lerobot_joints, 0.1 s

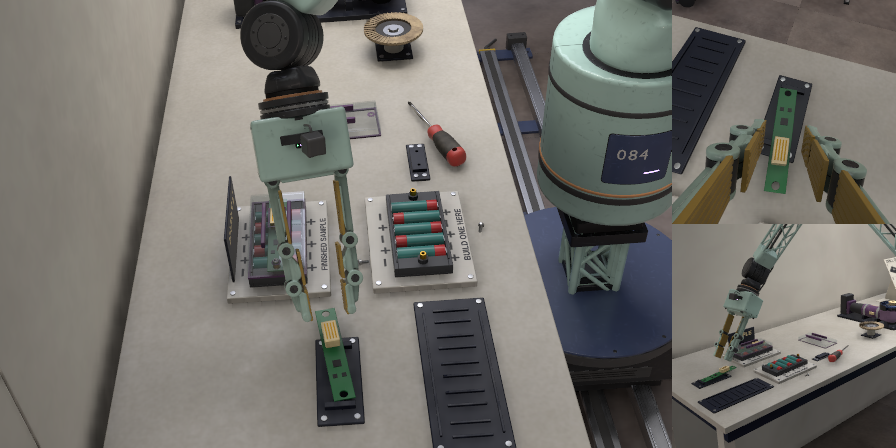R joints 56 37 106 61 37 65, 638 -591 88, 58 9 -81, 15 -99 0, 44. Torso joints 39. Camera 1418 -556 933, -74 -1 -68, 4 100 -6
{"j1.pos": 56.3, "j2.pos": 36.8, "j3.pos": 106.0, "j4.pos": 60.9, "j5.pos": 37.1, "j6.pos": 65.1, "grip.pos": 25, "t1.pos": 38.7}

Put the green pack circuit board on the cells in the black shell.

{"j1.pos": 56.2, "j2.pos": 38.4, "j3.pos": 106.9, "j4.pos": 64.2, "j5.pos": 35.8, "j6.pos": 61.4, "grip.pos": 25, "t1.pos": 38.6}
